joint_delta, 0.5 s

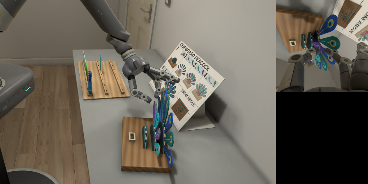R joints -47 32 -3 111 -85 52 62, 607 262 169, 66 -33 -68, 72 52 45, 14, tips 0 -20 175, 30 114 166, 0 18 178, -30 117 164. Torso joints 752. Base. Camera 672 -567 694, -12 84 -53, 97 21 11

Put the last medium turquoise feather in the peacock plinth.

R462478572466618573411499t500500500i500510491m500500500r500507494 B500500500
